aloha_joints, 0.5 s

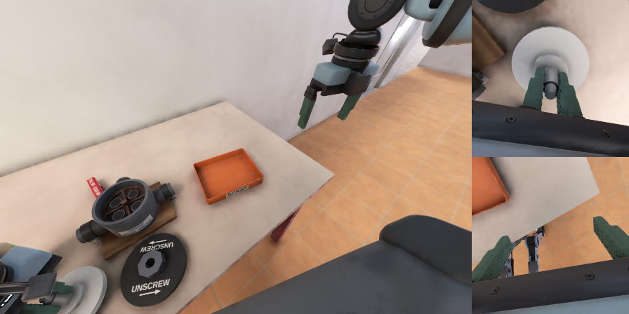R joints 2 129 39 106 123 -84 37, 469 -336 250, 0 0 -100, 0 -100 0, 110. L joints 137 73 -110 144 -92 83 133, 328 286 70, -1 -1 -100, -89 45 0, 17. Torso joints 340. Base. Camera 213 -25 463, 66 -22 -72, -31 -95 0
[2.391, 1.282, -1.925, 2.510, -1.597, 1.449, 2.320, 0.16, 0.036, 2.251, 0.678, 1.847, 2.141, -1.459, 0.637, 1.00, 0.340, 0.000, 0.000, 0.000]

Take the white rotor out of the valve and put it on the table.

[2.356, 1.268, -2.001, 2.499, -1.690, 1.387, 2.332, 0.00, 0.032, 2.252, 0.677, 1.846, 2.140, -1.456, 0.637, 1.00, 0.341, 0.000, 0.000, 0.000]
